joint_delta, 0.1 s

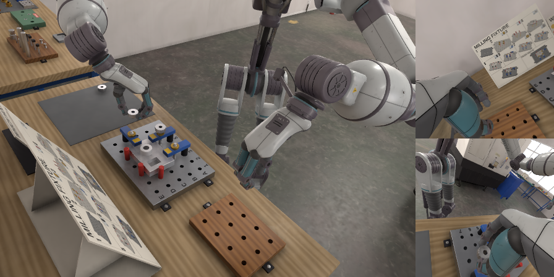R joints -33 72 28 120 106 -71 -73, 352 -430 126, 0 0 -100, 6 100 0, 24, tips 21 33 153, 34 77 155, 9 78 154. L joints 69 25 -61 103 53 -75 22, 666 -86 227, 0 0 -100, -71 71 0, 28, tips 22 -34 153, 34 -82 155, 9 -82 154. Torso joints 563. Camera 1188 -231 755, -76 4 -64, -4 99 12

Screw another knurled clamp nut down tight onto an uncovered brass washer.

R556580414507545557490485t502516496i499492498m500494498 L501501501503500499501499t500500500i500500500m500500500 T499
